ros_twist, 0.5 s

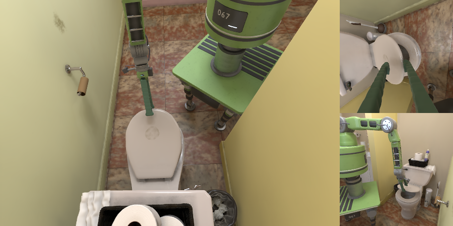R 600 -148 579, 37 38 -85, -62 -58 -53, 56. Camera 870 271 1437, -33 -33 -89, -63 77 -5

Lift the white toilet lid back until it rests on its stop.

twist: {linear: {x: 0.080, y: 0.067, z: 0.203}, angular: {x: 0.26, y: -0.23, z: -0.04}}
gripper: {position: 0.052}
